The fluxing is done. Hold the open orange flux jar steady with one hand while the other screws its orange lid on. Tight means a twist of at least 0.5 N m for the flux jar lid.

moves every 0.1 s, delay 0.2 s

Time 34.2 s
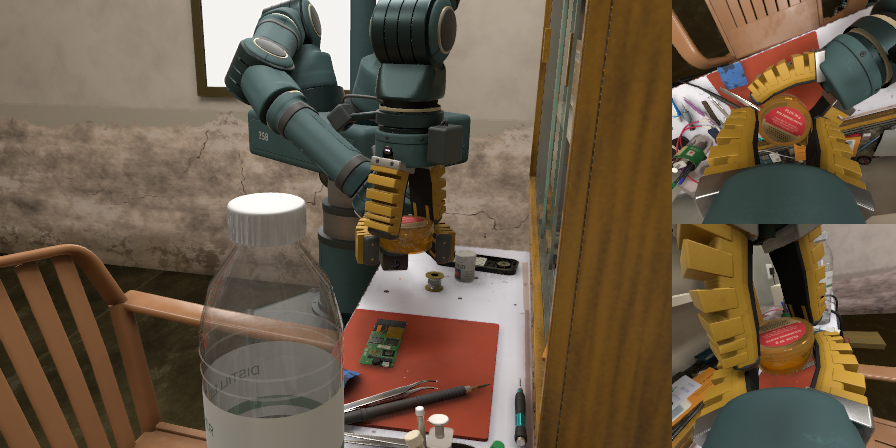C518 R520560408506499400400500494066e469521515 L520552409500600500570500571052e548446465

hold
hold
hold
R500500504
R500500509
R499500517 L500500500500499500500
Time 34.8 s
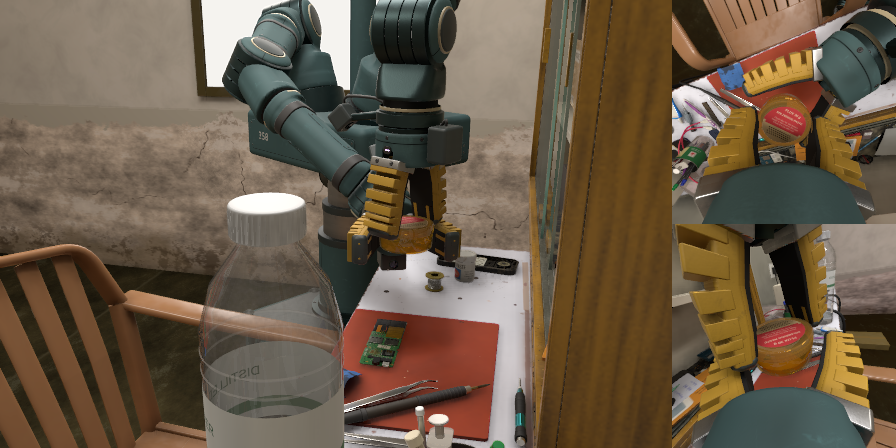C518 R520560408508500400400500492071e468521515 L520552409500600500570500571052e548446465

R498500525 L502500501500497500500
R497500534 L504500503500494500500
R496500539 L508500504500490500500
R497500536 L511501506500486500500
R498501530 L513502507500483500500
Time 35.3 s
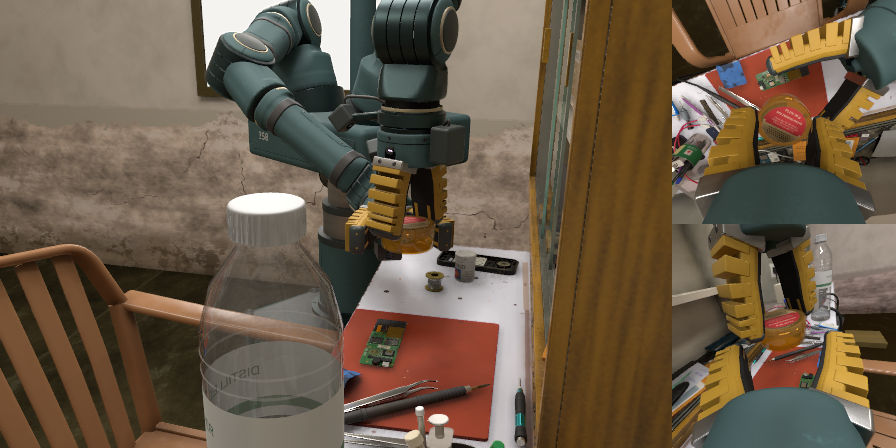C518 R520560419508500400400500492071e460518516 L521552410500600500567500574052e549446466

R499500522 L514503507500481501500
R499500514 L514504507501481501500
R499500506 L514505507501480500500
L512506506500481500500
L512508507500481500500e505500502
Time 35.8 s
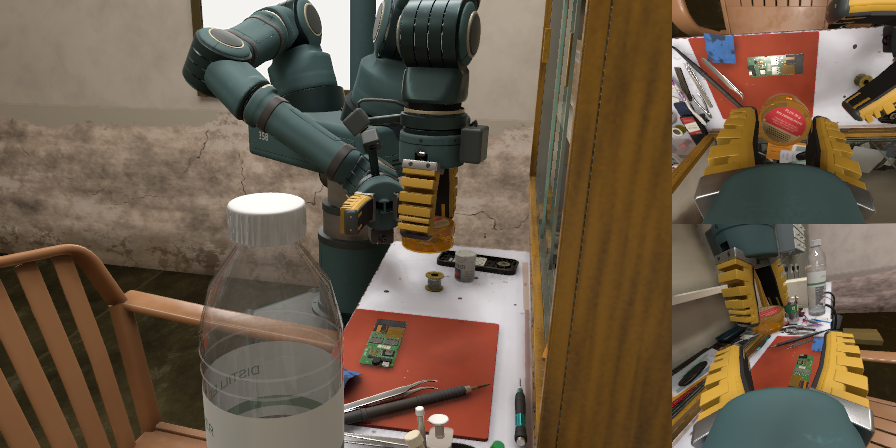C518 R518560433508500400400500492071e451517517 L527553413499600500542501591052e550444468

Re502497499 L512508506500481501500
L511510506500480501500
L510511505500481500500
L509513505500481500500
L508513504500481501500
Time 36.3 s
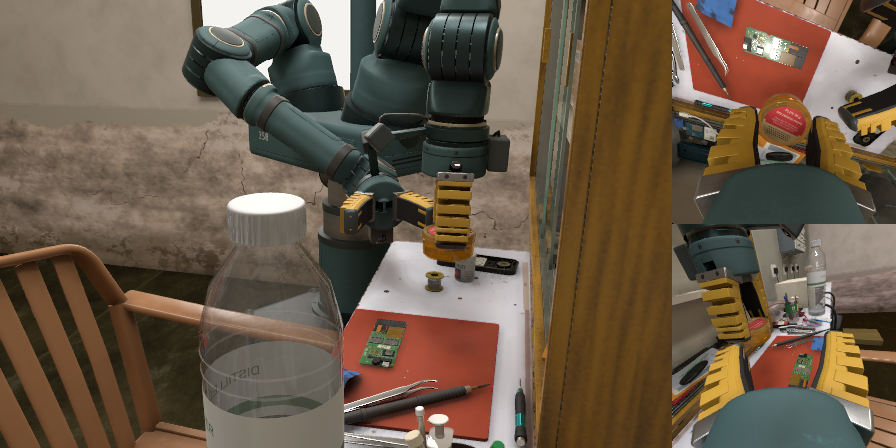C518 R518560433508500400400500492071e451516517 L534557416498600500509501600052e552444468

L507513504500481501500
L506514504500480500500
L505514502500480500500
L505515502500481500500
L505515502500481501500
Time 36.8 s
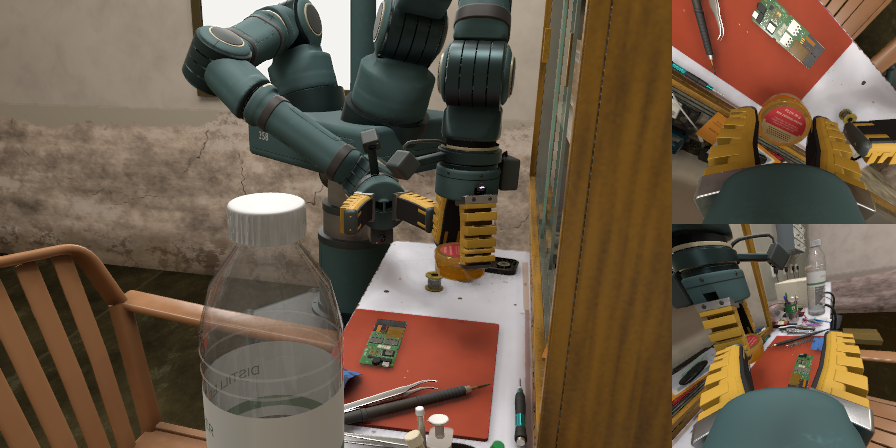C518 R518560433508500400400500492071e451516517 L538564418498600499474500596052e551446466

L503516502500481501500
L502516502500481500500
L502515501500481500500
L502516501500480501500
L501516500500481501500
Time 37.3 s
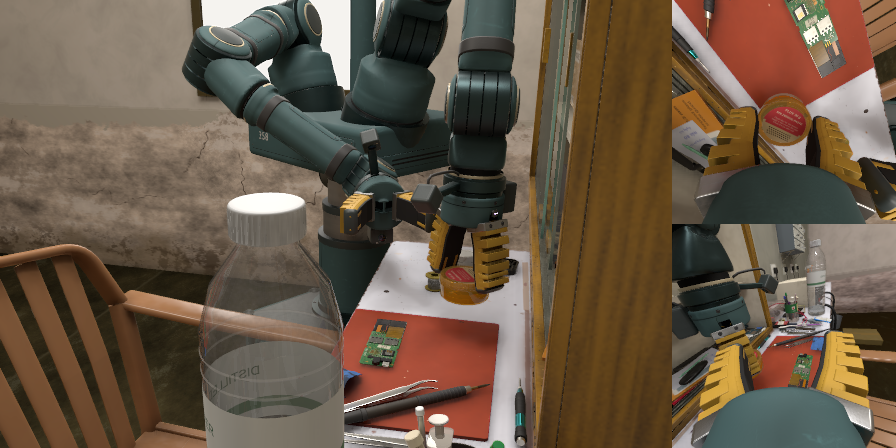C518 R518560433508500400400500492071e451516517 L540572419497600498443500582052e548450462

L501515500500484500500
L500514500500488500500
L500512501500492500500
L500510500500495500500
L500506500
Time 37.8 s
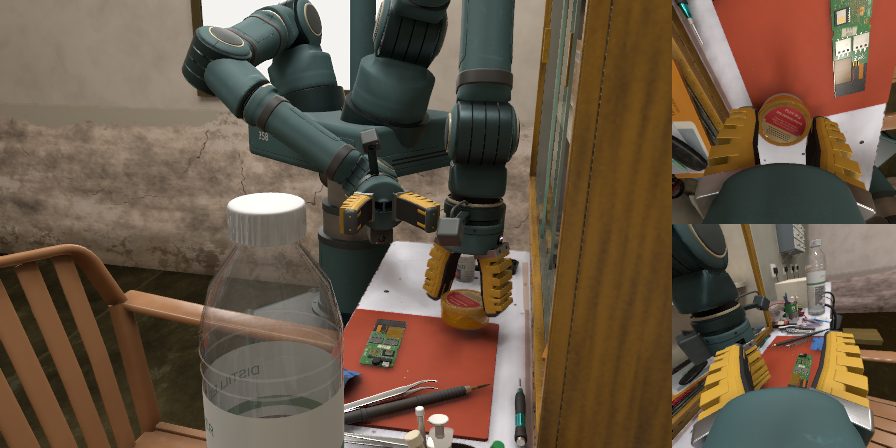C518 R518560433508500400400500492071e451516517 L540580420497600498420499561052e546456458

L500503500
L500501500
hold
hold
L500501500500500500519
hold
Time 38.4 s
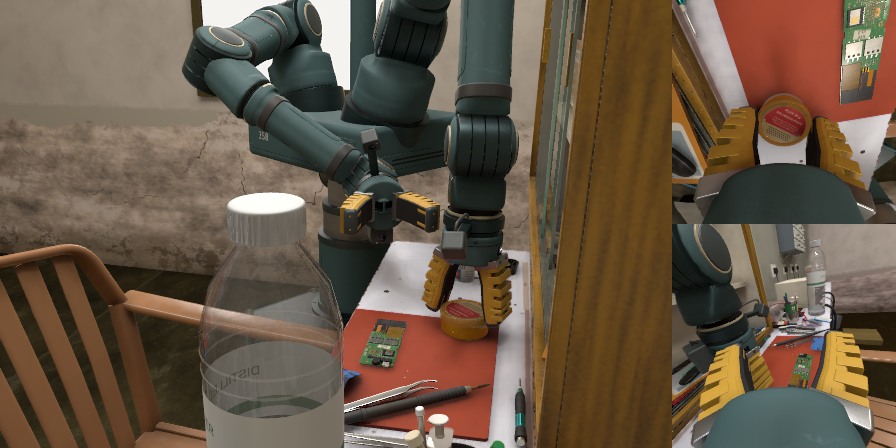C518 R518560433508500400400500492071e451516517 L540583420497600498418499557052e545458457

hold
hold
hold
L500500500
L500498500
L500494500
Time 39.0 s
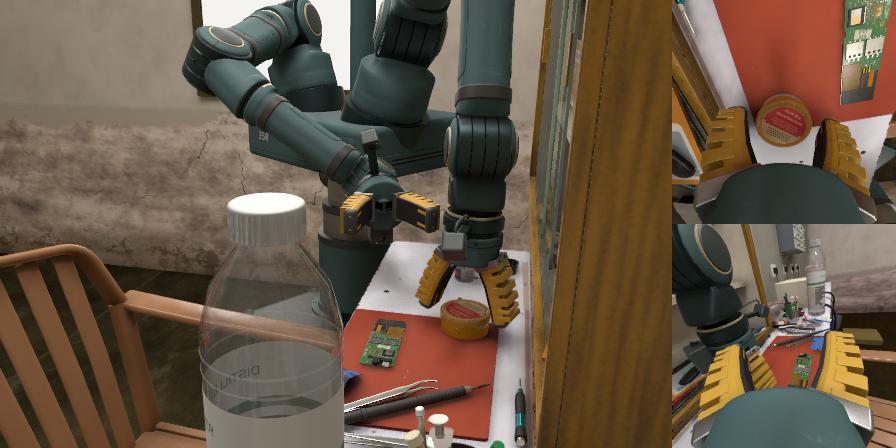C518 R518560433508500400400500492071e451516517 L540583420497600498418499557067e545458456

L499488500499500500500
L499482501496500500500
L498476501493500500500
L498473500489500500500
L497473500486500499500
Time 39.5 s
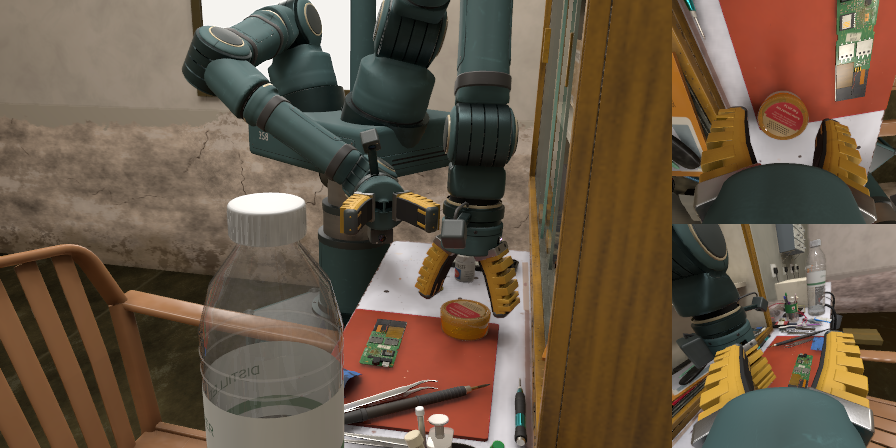C518 R518560433508500400400500492071e451516517 L540579420497600495418500557067e545454459

L496473501483500499500
L494475501483500499500
L494476501482500499500
L494477502484500499500
L493478504486500499500
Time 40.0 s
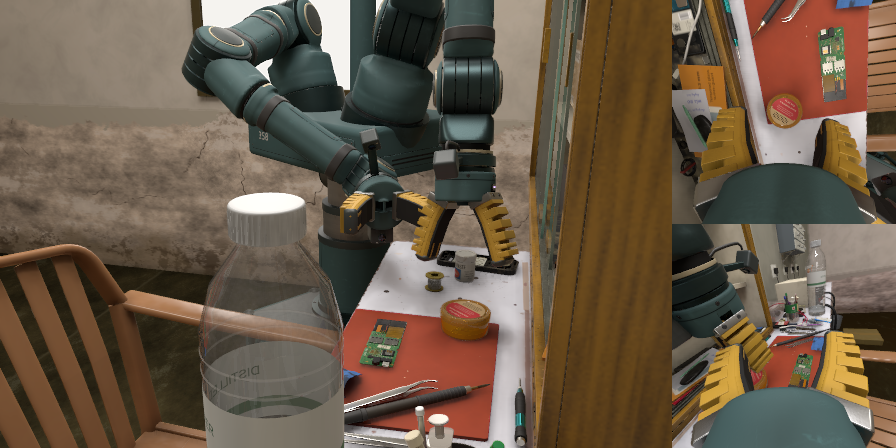C518 R518560433508499400400500492071e451516517 L538565420498595470418516555067e540441468

L495482503489500500500
L497490501493500500500
L499496500497500500500
hold
hold
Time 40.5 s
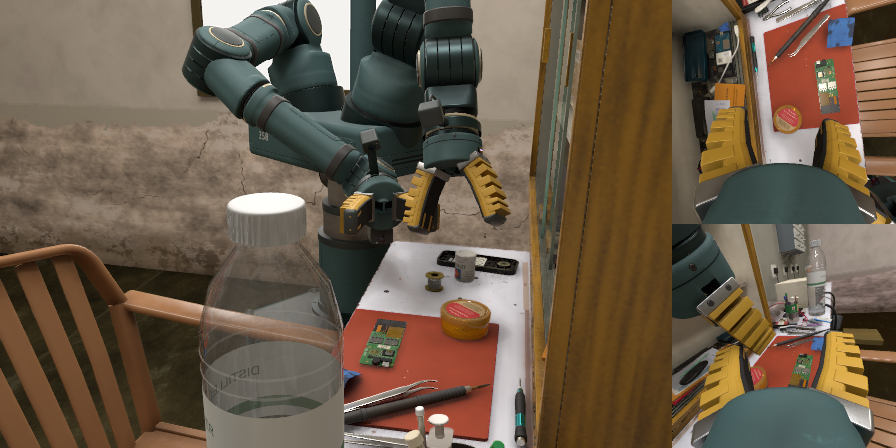C518 R518560433508499400400500492071e451516517 L536556421499586449418529549067e533435475

hold
hold
hold
hold
hold
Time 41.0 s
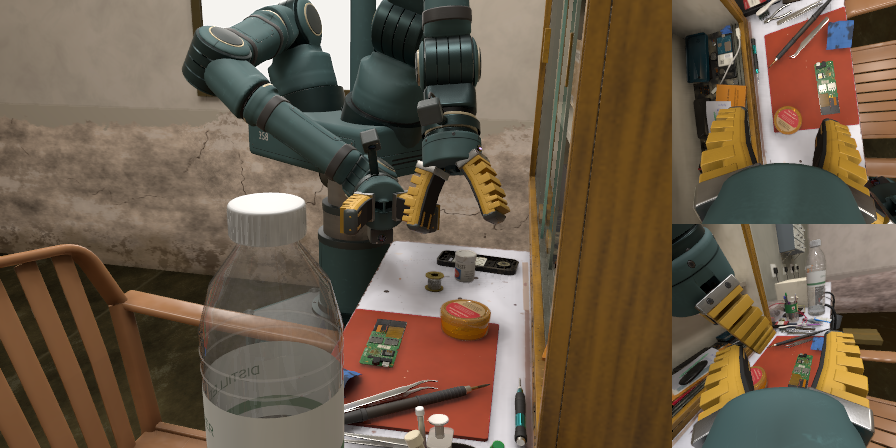C518 R518560433508500400400500492071e451516517 L536556421499586448418529549067e533435475

hold
hold
hold
hold
hold
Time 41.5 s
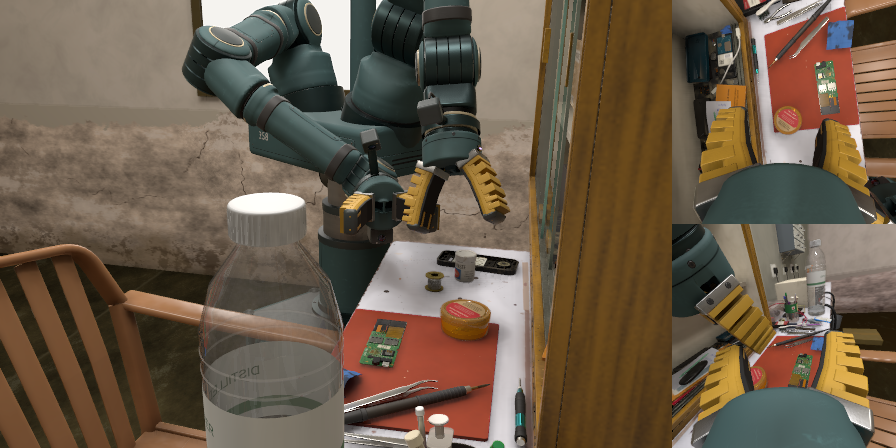C518 R518560433508500400400500492071e451516517 L536556421499586448418529549067e533435475

done
